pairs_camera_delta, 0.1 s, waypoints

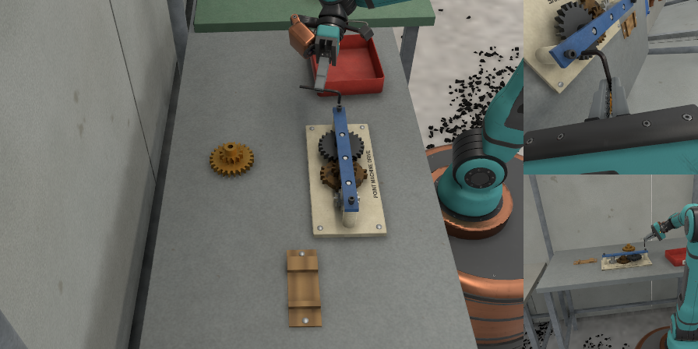R 130 -198 1308, -20 96 -18, -12 -21 -97, 5. Camera 971, -4 -68 -73

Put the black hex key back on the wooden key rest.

position x=-2 y=+13 z=-21 rotation rx=+4.3 ry=-5.6 rz=+2.3 grip=-5
